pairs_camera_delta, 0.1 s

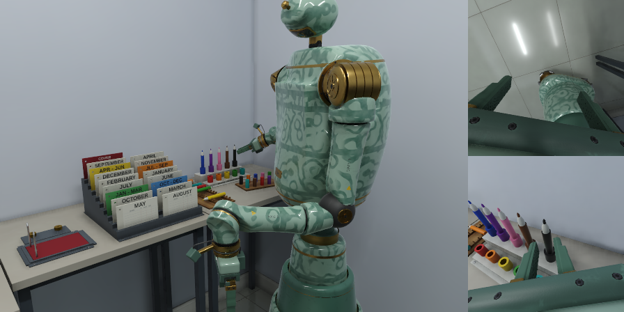R 32 -27 1844, -86 36 36, 26 -30 92, 26. L -18 353 896, 1 97 23, -18 -22 96, 110. Base. Camera 1321, -1 -97 -23

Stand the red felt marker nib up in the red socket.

R: position x=+11 y=-11 z=-36 rotation rx=+2.4 ry=-2.3 rz=-8.8 | L: position x=+0 y=+0 z=+0 | base forward=+0 left=+0 turn_left=+0.0
